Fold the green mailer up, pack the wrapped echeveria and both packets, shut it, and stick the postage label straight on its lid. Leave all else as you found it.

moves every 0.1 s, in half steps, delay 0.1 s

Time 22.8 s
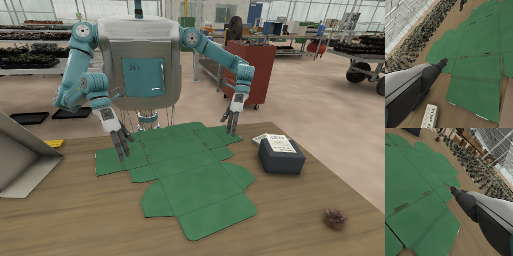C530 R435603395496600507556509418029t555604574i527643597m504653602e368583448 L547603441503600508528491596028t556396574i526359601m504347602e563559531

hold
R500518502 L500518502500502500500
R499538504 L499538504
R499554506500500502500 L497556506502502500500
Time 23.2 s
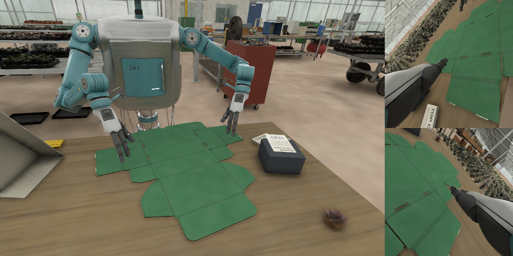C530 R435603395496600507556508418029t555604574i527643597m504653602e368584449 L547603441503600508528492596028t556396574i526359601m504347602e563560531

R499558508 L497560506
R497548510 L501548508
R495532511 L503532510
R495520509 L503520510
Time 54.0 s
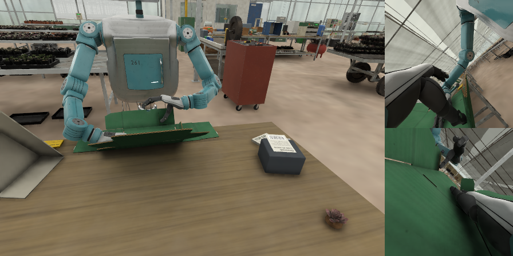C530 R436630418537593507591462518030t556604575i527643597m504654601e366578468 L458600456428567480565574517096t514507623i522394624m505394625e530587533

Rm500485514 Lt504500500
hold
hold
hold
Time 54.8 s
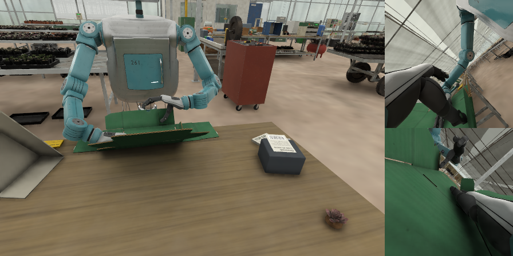C530 R436630418537593507591462518030t556604575i527643597m504654602e366578468 L458600456428567480565574517096t515507623i522394624m505394625e530587533

Ri500489510m500484515
Rm500484514
Rm500485514
hold
Rm500485514
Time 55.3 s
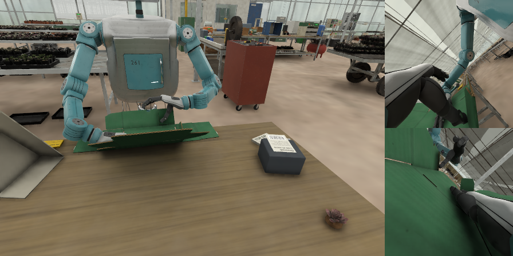C530 R436630418537593506591462518030t555604575i527643597m504654602e366578468 L458599456428567480565574517096t516507623i522394624m505394625e530587533

hold
hold
hold
Ri499489511
hold
Rm500484514
Ri500490510
hold
hold
Rm500484515
Lt503500500
hold
hold
hold
hold
Rm500483516
hold
hold
hold
Lt502500500
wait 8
Rm500482516
hold
hold
hold
hold
hold
hold
Ri499490509m501482516
hold
hold
hold
Ri499490510
hold
hold
Ri500491509
hold
hold
hold
Ri499491509m500482516 L516494486500494500500
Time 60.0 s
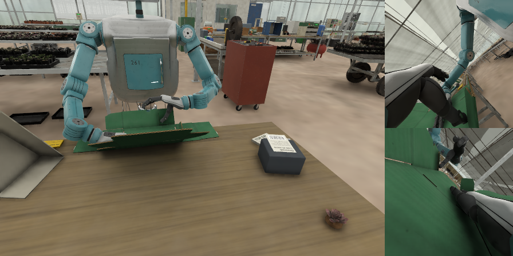C530 R436630418537593506591462518029t555604575i527643597m505653602e366578468 L458600456428567480565574517096t516507623i522394624m505394625e530587533

L534484474500488500500
L556480469500480502500
L570480471499474504500t500502500
L583484482497470506500t498504500e529490544
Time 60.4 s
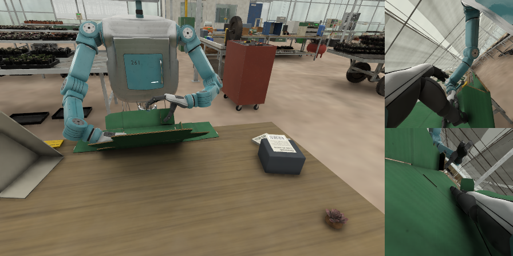C530 R436630418537593506591462518029t555604575i527643597m504653602e366578468 L464597451430567474563574522096t518507623i522394624m505394625e532586534

L589490497495468507500t498504500
Ri500492509 L589494513493468511500t498503500
L586496525490468513500
L586498533488470517500
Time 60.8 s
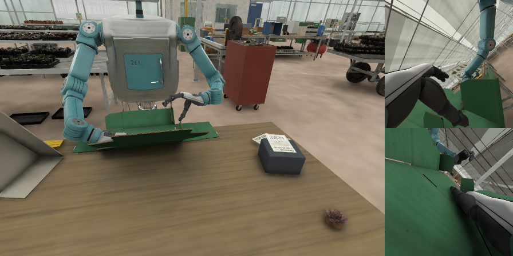C530 R436630418537593506591462518030t555604575i527643597m504653602e366578468 L483593450434562457552579533096t516512623i522394624m505394625e536585546

Ri500491509 L585500543486474518500
Ri499490510 L578504554481484522500e467514568
L568506565479492525500e465514554
Ri500491509 L564508569476498527500e461516539
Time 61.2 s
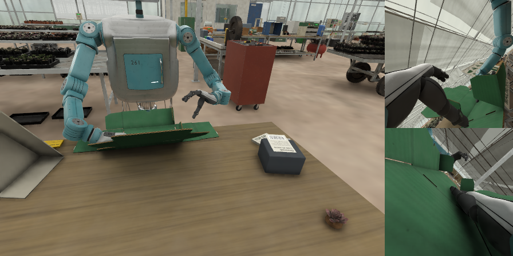C530 R436630418537593506591462518029t555604575i527643597m504653602e366578468 L501592459436547439535588532096t515512623i522394624m505394625e532587563

L562510570474500527500e447526519
Ri500491508 L556520568475496525500e437532504
L547536558477492521500e435532492
Ri500492507 L524560531486486514500e438530480
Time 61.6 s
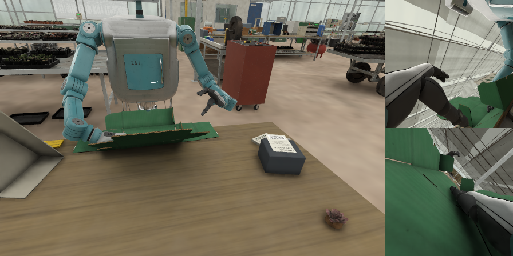C530 R436630418537593507591462518029t555604575i527643597m504653602e366578468 L514594474432523431517597516096t515512623i522394624m505394625e521592569

Ri500492508 L502574500495480507500
L494556469500478502500
Ri500491509 L496528451500478500500
Ri500492508 L500510450500482500500
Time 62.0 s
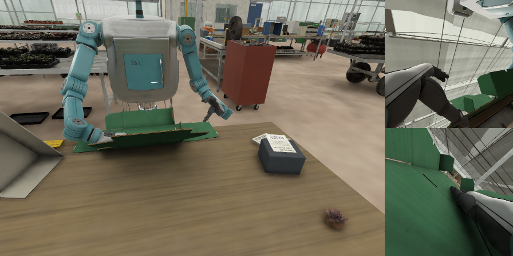C530 R436630418537593506591462518029t555604575i527643597m504654602e366578468 L517605476441514421508599511096t515512623i522394624m505394625e511597564

L499498458500488500500
L500478472502498498500
L498456482504508499500
L494436481507520495500
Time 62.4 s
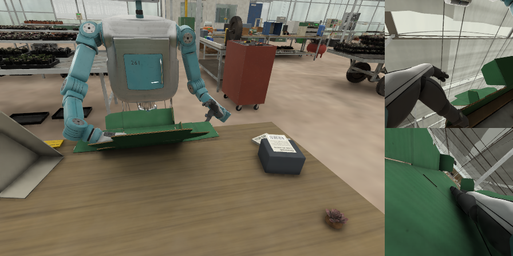C530 R436630418537593506591462518030t555604575i527643597m504654602e366578468 L517604467448514416507599512096t515512623i522394624m505394625e508598560

L487422472511526491500e555482497
Ri500492509 L478420465514528488500e564478490
L468424464516528486500
L458430462516528486500
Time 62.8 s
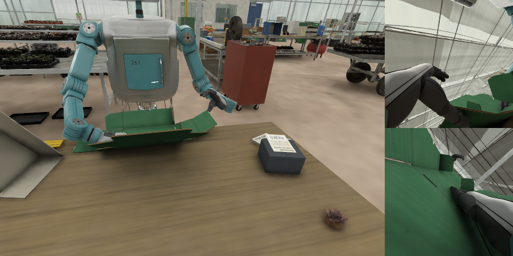C530 R436630418537593506591462518030t555604575i527643597m504654602e366578468 L514590462435524427516597517096t515513623i522394624m505394625e518595560

Ri499493508 L450436461516528484500t500498500
Ri500493507 L443444460514528482500
L435450459512528481500
Ri500493507 L426458460512528481500t499498500
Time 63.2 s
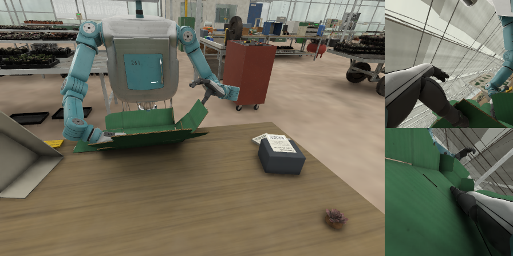C530 R436630418537593506591462518030t555604575i527644597m504654602e366578468 L503576455426540446532592523096t516513622i522394624m505394625e530590551

L422468464510528481500t499497500
Ri500492508 L417478469510520481500t499497501e518474438
L413486473510512481500t499496501
L412496475508506483500t500495501
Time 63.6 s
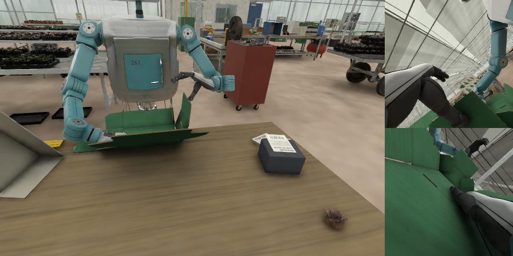C530 R436630418537593506591462518030t555604575i527644597m504654602e366578468 L487570449424555464549584523096t515511622i522394624m505394625e535584536

L412506475506502487500t500496501
L414516475503500490500t500498500
L420526478500498498500
L440540484497498510500
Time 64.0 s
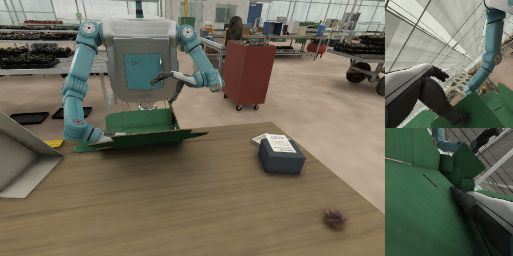C530 R436630418537593506591462518030t555604575i527643597m504654602e366578468 L468571444430564469559577526096t515508623i522394624m505394625e533583527

L461550489494498517500
L484558496492500519500t501500500
L498558500492500517500
Ri500492507 L508552499495500511500t501503500
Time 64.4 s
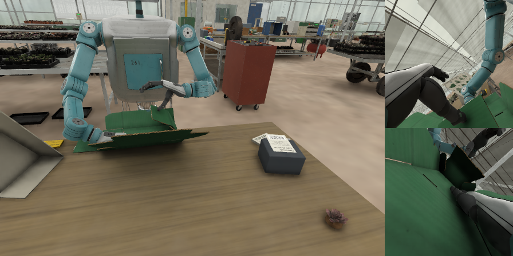C530 R436630418537593506591462518030t555604575i527643597m504654602e366578468 L459579442424556466551583523096t515505623i522394624m505394625e522589528

L510540499497500508500t501503500
Rm501481516 L508524499
Ri499491509 Lt501504499
L502504498
